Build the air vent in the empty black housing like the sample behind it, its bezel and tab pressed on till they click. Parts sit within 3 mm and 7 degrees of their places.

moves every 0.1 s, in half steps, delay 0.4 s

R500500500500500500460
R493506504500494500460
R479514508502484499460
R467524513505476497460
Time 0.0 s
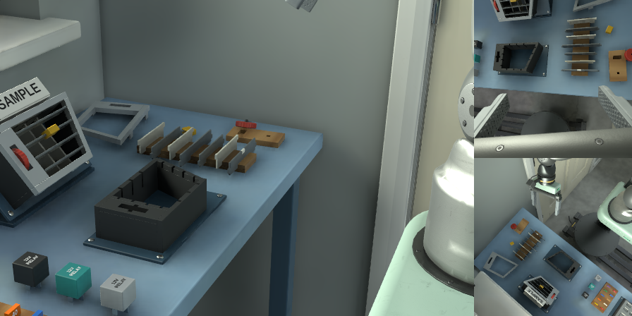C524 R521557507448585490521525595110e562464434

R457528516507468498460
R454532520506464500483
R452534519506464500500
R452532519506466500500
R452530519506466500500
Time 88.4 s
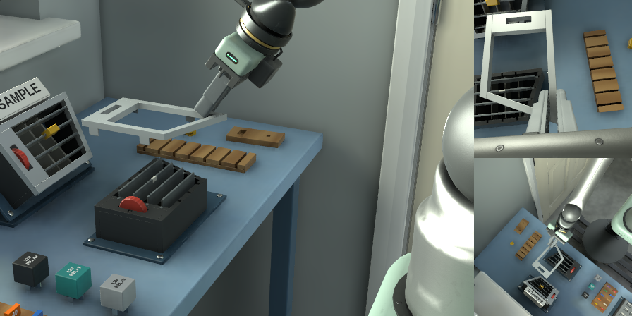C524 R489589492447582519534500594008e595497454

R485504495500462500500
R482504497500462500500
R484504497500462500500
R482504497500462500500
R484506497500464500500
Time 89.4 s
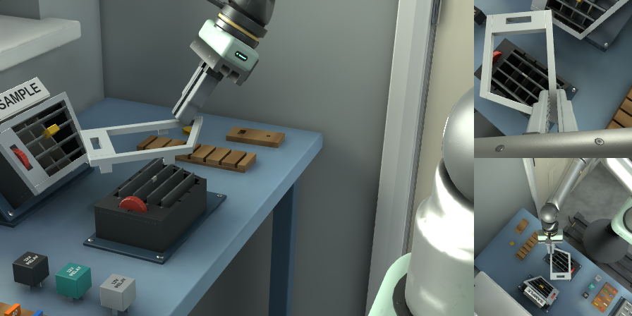C524 R481591489447583480465500594008e599532472

R484504497500464500500
R484504497500462500500
R482504499500462500500
R482506499500464500500
R482512497500464500500
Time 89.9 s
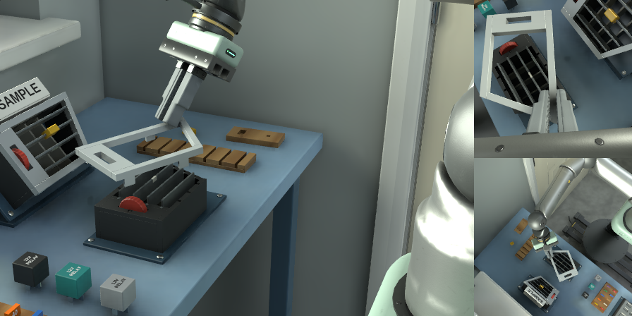C524 R476593488460583461431500572008e585542480

R484518497500464500500
R488526498500474500500
R494530498500484500500
R498520499
R498506499500498500500
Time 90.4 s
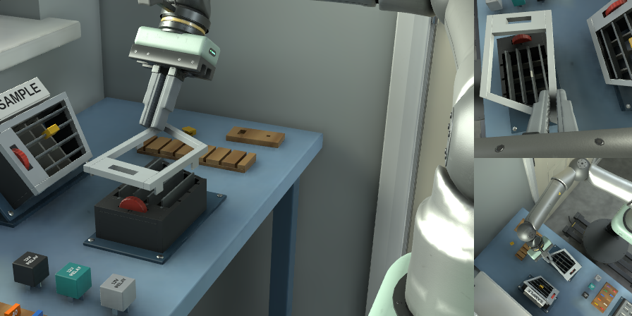C524 R471596488476583450410500543008e570547484

hold
hold
R502500501
R501502502
R501506502501502498500
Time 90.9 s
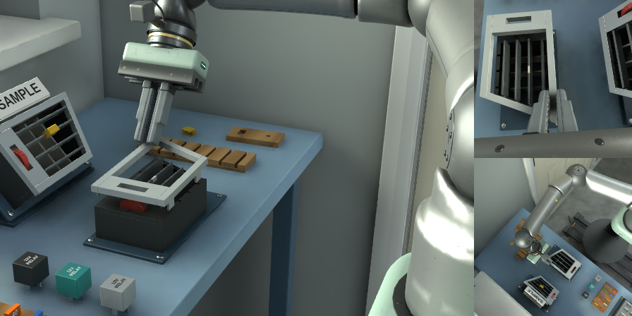C524 R470600488480583448407500536008e566550485

R500508500
R500508500
R501506498
R499504498
hold
R498504499
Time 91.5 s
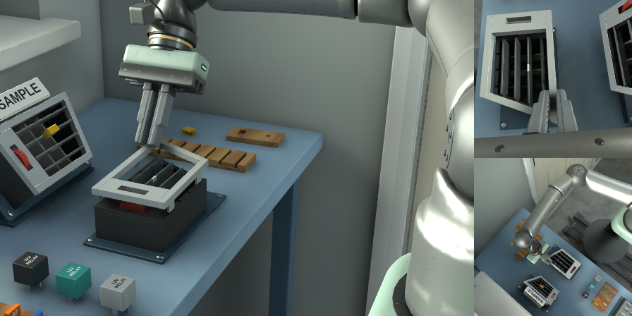C524 R471601488480583449407501537008e566550485

R500506500
R500506500
R502504501
R501502502
R501504502498500501500
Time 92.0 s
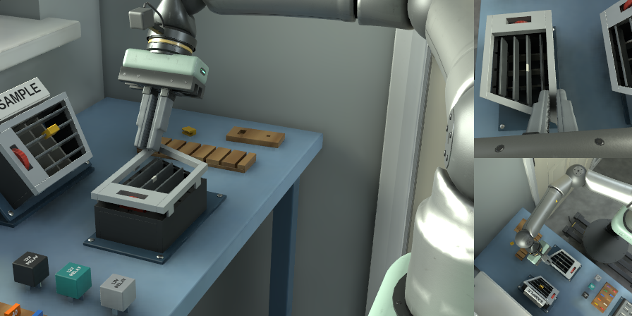C524 R470603488480583449407501537008e566551485

R500506500495500503500
R500506500493500502500
R498504499
R499502498
hold
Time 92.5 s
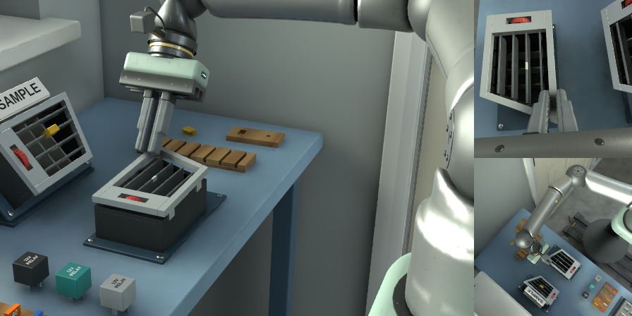C524 R471604488479583448407500537008e567552485

hold
hold
R500500500500500500510
hold
hold
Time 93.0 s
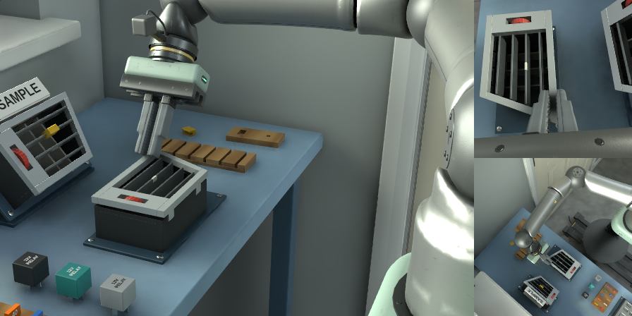C524 R470605488479581446407501537008e566553485

hold
R500498500
R500486500
R502474494500500500540
R507472471502500501540
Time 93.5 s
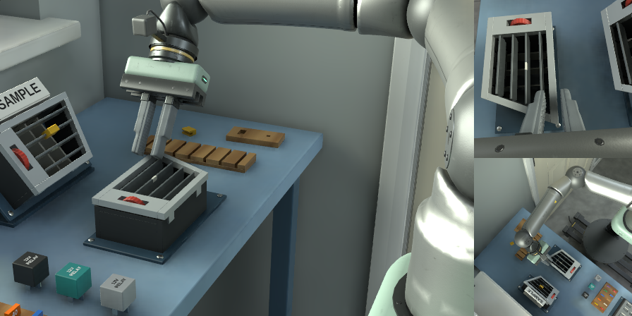C524 R470605488479581446407501537018e567553485

R512478445504502499540
R516488432507502498540
R517496430507502498540
R514500446505502497540
R508500467502500499540e513500498
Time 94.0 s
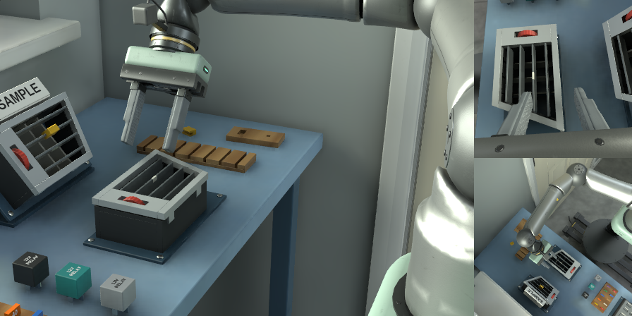C524 R472599481479582447407500538058e571549484

R503500484500500500540e504502499
Re500502500
hold
hold
hold
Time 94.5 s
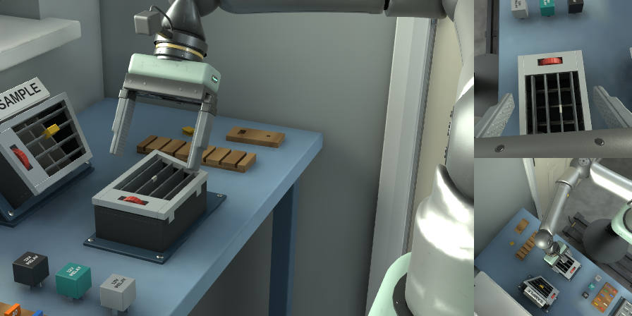C524 R475599469479585451408500538109e576546483

hold
R500516500
R499532502
R499536502500498500500
R502532501
R502520501
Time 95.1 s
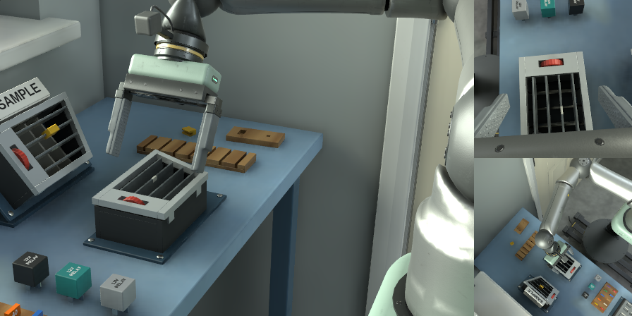C524 R475600469479585451408500539110e576547483

R500510500
hold
hold
R500500500500500500460
R500500500500500500460
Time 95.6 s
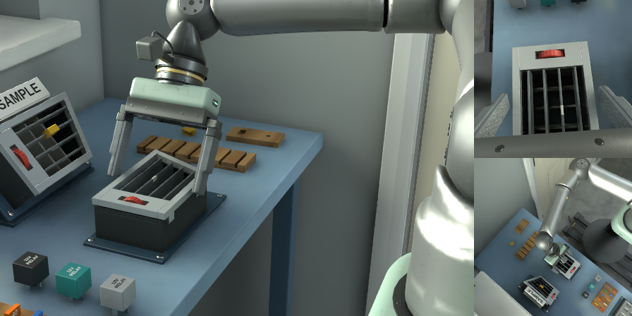C524 R475607469480585451407500538110e576550483

R499500502500500500490
R500500500500500500490
R500500500500500500490
hold
hold
hold
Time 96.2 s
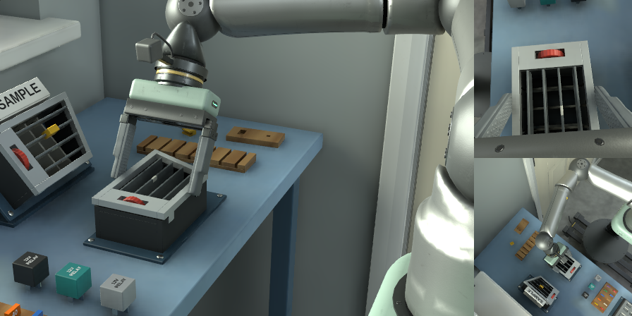C524 R475607469480585451407500538099e576550483

hold
R500508500502500499500
R500516500
R499522498
R499528498
R500520500
R500512500
R499504502500500500500
R499498502
hold
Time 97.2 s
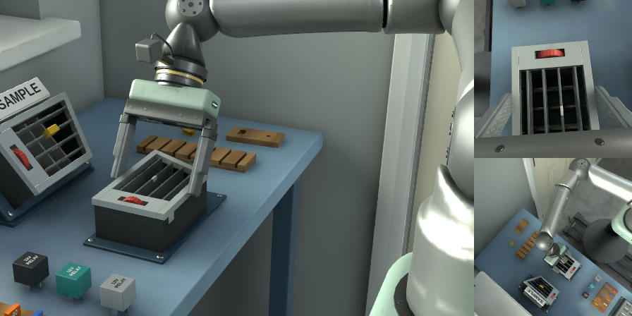C524 R475607469480585451407500538099e576550483

hold
R499498502500500500511
hold
hold
hold
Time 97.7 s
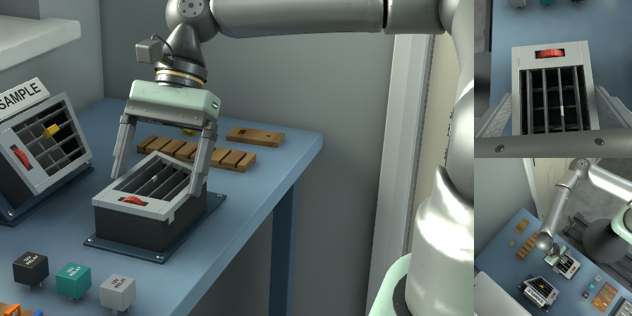C524 R475607469480585451407500538099e576550483

R500490500
R500474500
R501460504500504500500
R501452517500514500500
R503462530500522500460
R504484543500530500460
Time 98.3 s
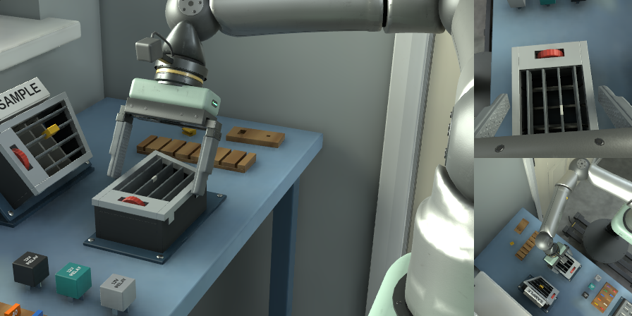C524 R475605469480585451407500538110e576548483

R502502549499534502460
R504508549498536501460
R504508549498536499460e527506494
R503508551500536500467
R503508551500536500500
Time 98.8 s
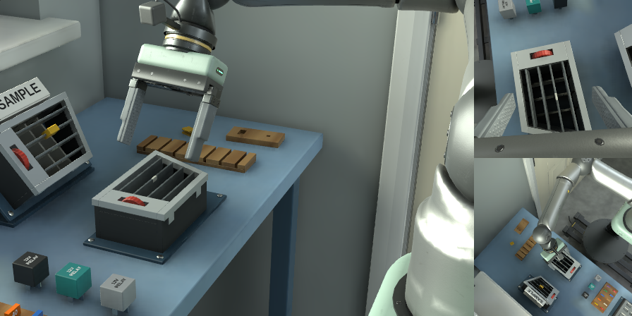C524 R475597475472585455415500552080e580543482

R504508549500536500500
R502508549501536502500
R504508549501536502500
R504508549500534500500
R504508549500534500500
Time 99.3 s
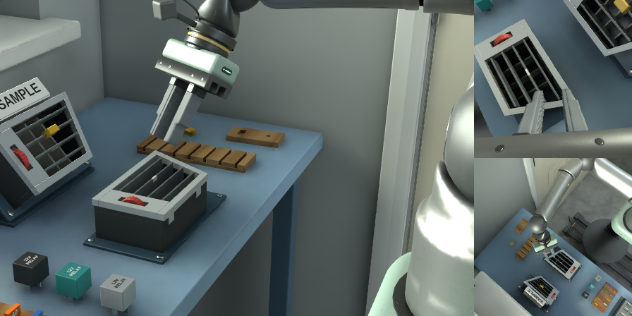C524 R476599489458584466438500578022e586544480

R504508549500536500500
R504506549499536502500
R501508551501536502500
R503508551502536501500
R504508549500536500500
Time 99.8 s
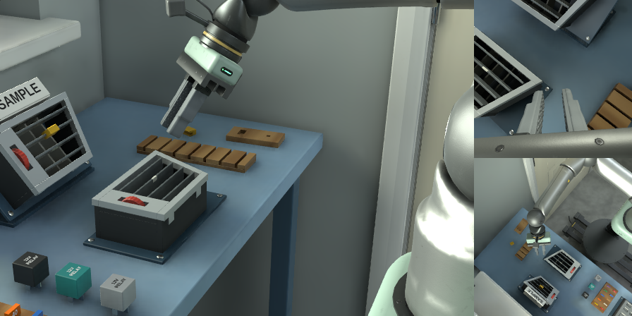C524 R478602505448584484471500596022e591540478

R504508549500536500500
R504508549500536500500
R502506549501536502500
R503508551502536501500
R504508549500536500500
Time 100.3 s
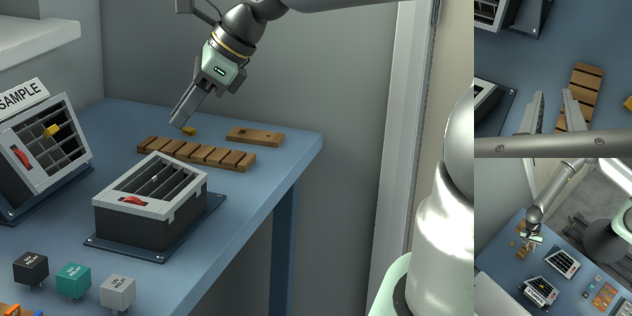C524 R478603517444583501502500600022e590536477

R504508549500536500500
R503508551502536501500
R504508549502536501500
R504508549502536501500
R505506545502532501500e460484502
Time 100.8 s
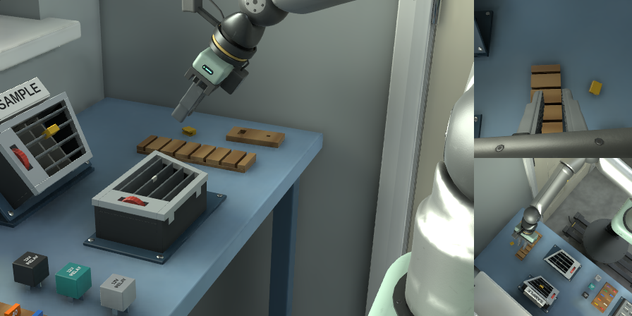C524 R479606532448583522539500592022e583526477

R503504539500526500500
R503502526500518500500
hold
R501500502500502500500
R502502501
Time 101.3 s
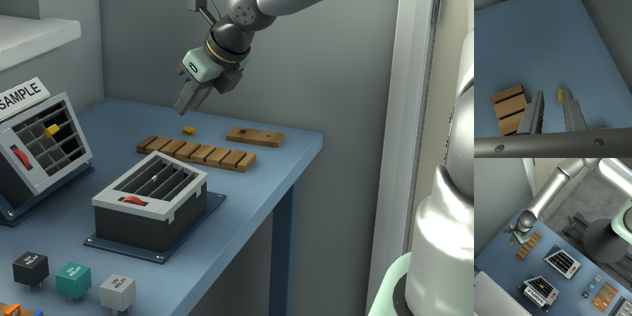C524 R480608546457582538566500575022e572521477

hold
R499506498
R500516500
R500530500
R500542500500502500500
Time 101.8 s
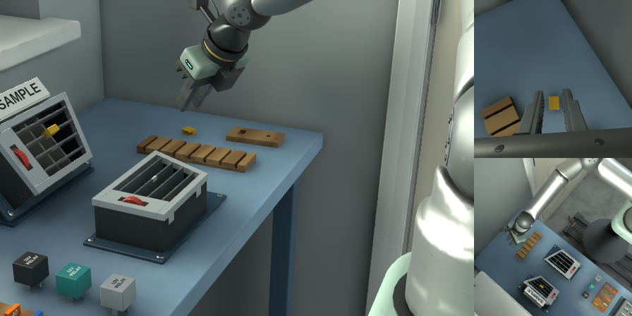C524 R481608548459582540571500571022e571520477

R502544501
R502532501
R502520499
R498510499
R500504500
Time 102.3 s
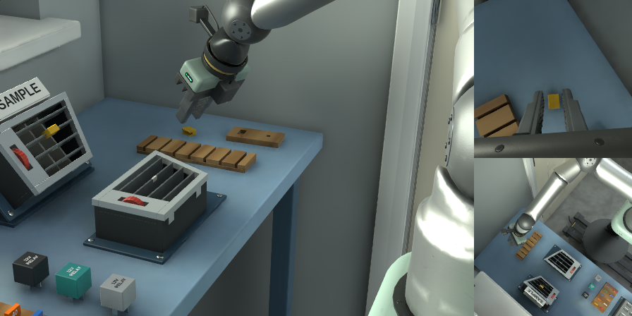C524 R481616548460582541571500570022e568523479

hold
hold
R500504500500500500478
hold
hold
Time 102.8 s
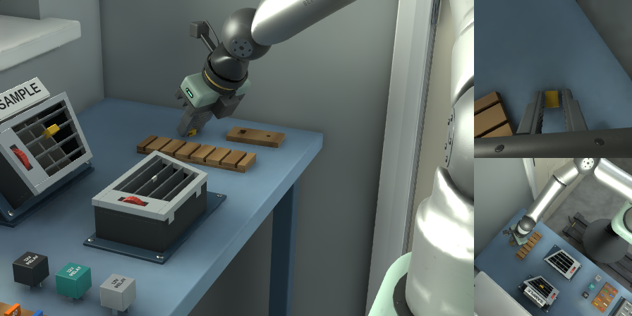C524 R481619548460582541571500570022e568524479

hold
hold
hold
R498488499
R500472494
R512460468500498500500
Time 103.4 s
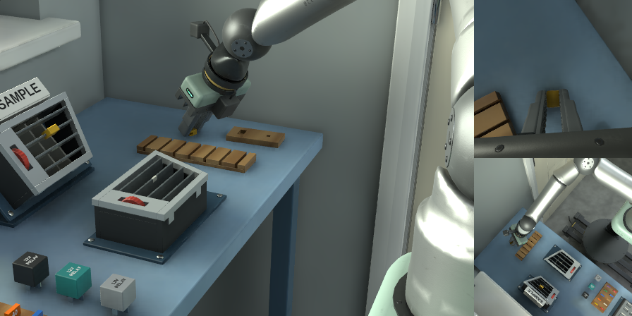C524 R481619548460582541571500570015e568524479

R522462442500494500500
R530476421500492500500
R533492410498492499500e526442464
R535500406498492499500e527452464
R535502406500492500500e533466468
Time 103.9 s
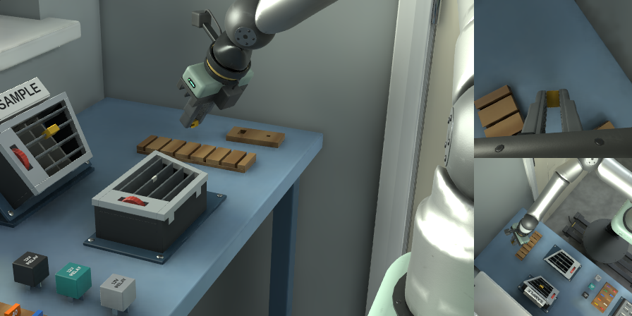C524 R483613543459582541571500571015e570519477

R533502405500492500500e550480473
R533504405498492499500e559496478
R530518415498492499500
R525530430500494500500
R514534460500496500500
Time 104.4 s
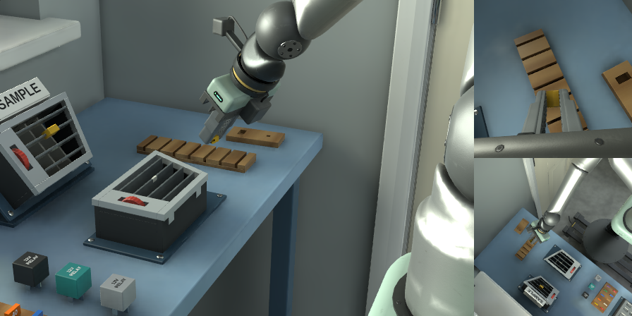C524 R493611515456582537564500577015e581503465

R505532485
R501524498
R500512500
R500506500
hold
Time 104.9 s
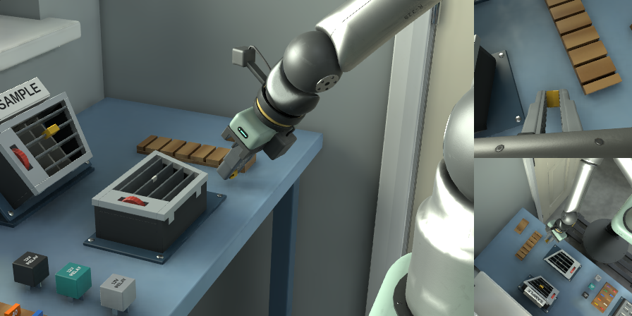C524 R498617500454582535561500580015e592510465

hold
R500500500500500500500
hold
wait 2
R500500500500500500515
hold
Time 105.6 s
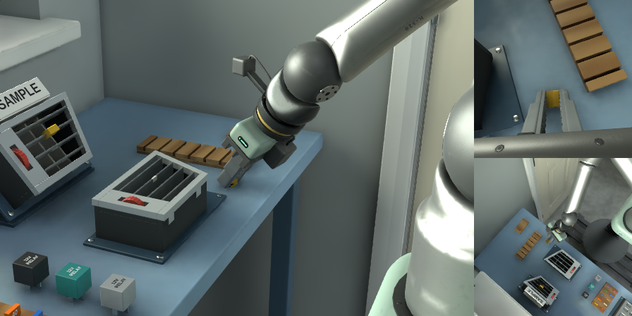C524 R498619500454582535561500580015e594513466

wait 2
R500494500
R499480502
R500466500500496500500
R500456500499488502500
R500456500501480502503
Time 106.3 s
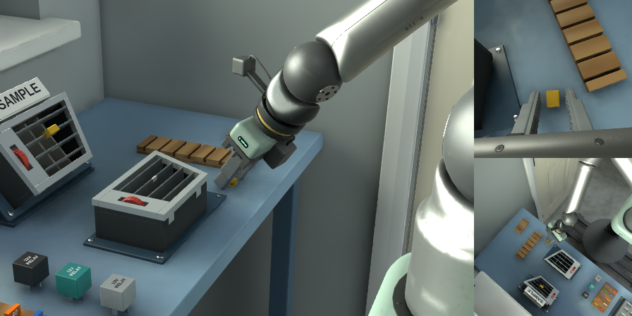C524 R498619500454582535561500580030e593513466

R500472500503472503500
R500490500503466505500
R499496502502464507500
R500498500502464507500
R500500500500464506500
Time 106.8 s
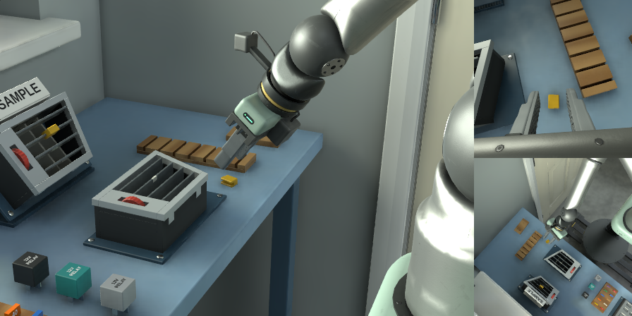C524 R498609500450581530551500586033e587497458

R500500500501464504500
R501500498501464504500
R502500499500464506500
R500500500500464506500
R498500499498464506500
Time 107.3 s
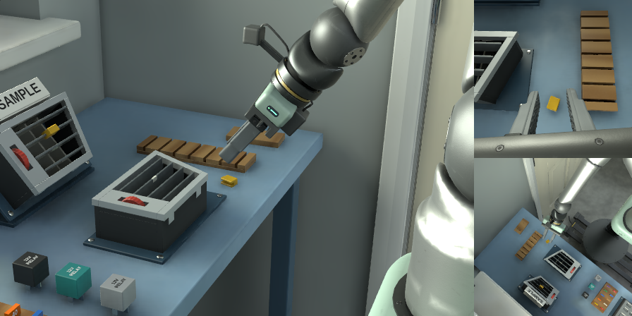C524 R498608500438577512518500598033e573490456

R501500498498466506500
R500500500498466506500
R500500500498464506500
R500502500498464506500
R500500500498464506500
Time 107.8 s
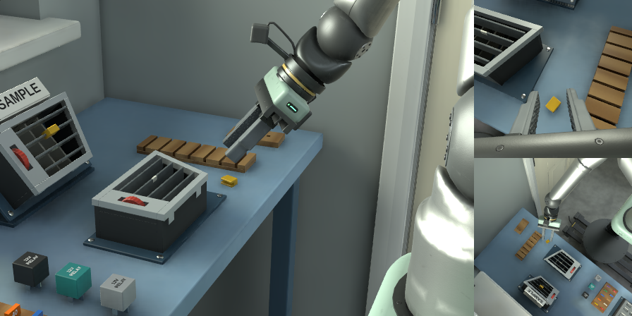C524 R498608500433574489484500599033e570495461

R500498500496464505500
R500500500496466505500
R500500500496466505500
R501500498496464505500e486536525
R501500498497466503500
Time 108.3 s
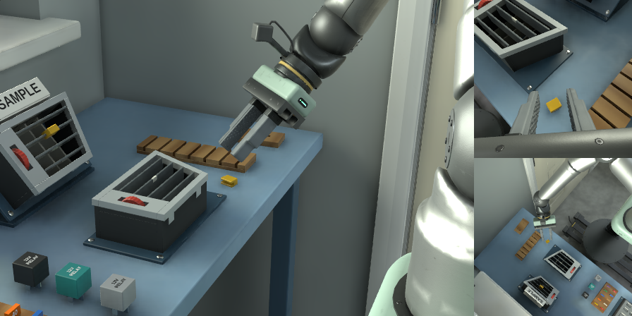C524 R499608500437570467454500589033e567501466

R500500500497470503500
R498500499495478503500
R500502500498490501500
hold
hold
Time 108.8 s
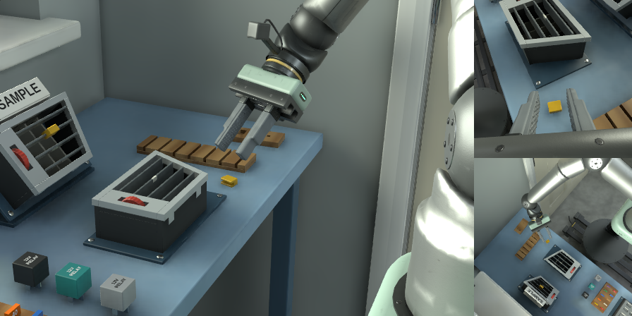C524 R499608500449566445427500568033e563510473

R500498500500500500500
R500502500500500500494
R500514500
R500528500
R500538500500502500500
R500542500
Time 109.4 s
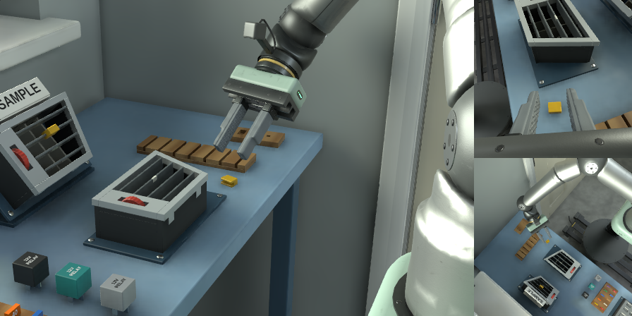C524 R499608499454564439420500561033e561513474

R498534499500502500500
R499522498
R500510500
R500504500
hold
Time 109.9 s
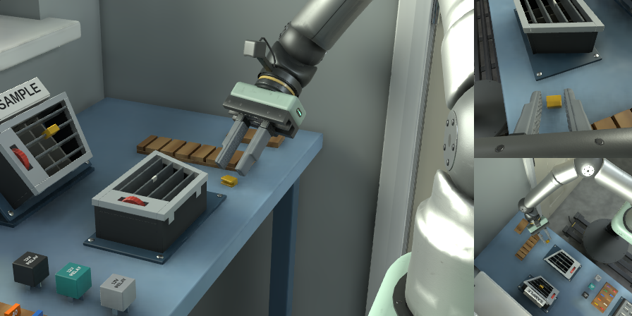C524 R499617499453564439421500561027e560519477

R500502500500500500473
hold
hold
hold
hold
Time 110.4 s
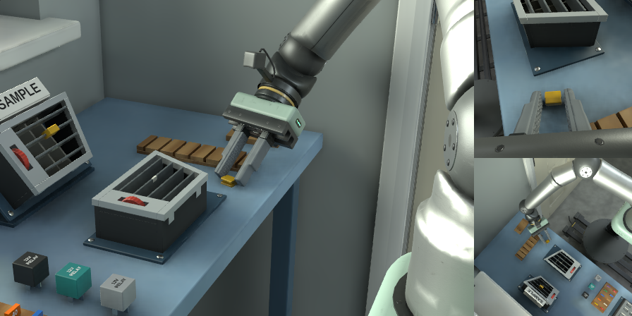C524 R499619499453564440421500562025e560519478

hold
R500484500
R500464500502498499500
R495444494506492495500e496458480
R490436491509482492500
R489446488513476491500
R488464486517472491500
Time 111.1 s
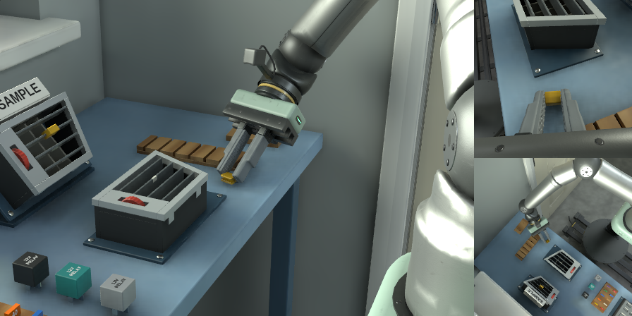C524 R499615499453565440421500561019e560516476

R488476486517470491500
R486482485519470491500
R486488485521470492500
R486490485521470494500
R485494487521470494500
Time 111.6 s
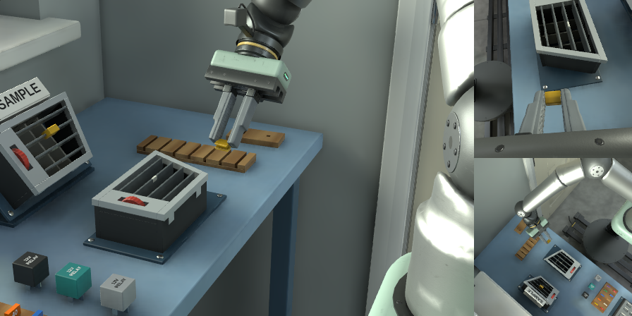C524 R496603496470575441410500544019e555506471

R486496485520472496500
R486498485520472498500
R488498486521470498500
R487498488521470498500
R488498486521470500500e491476474
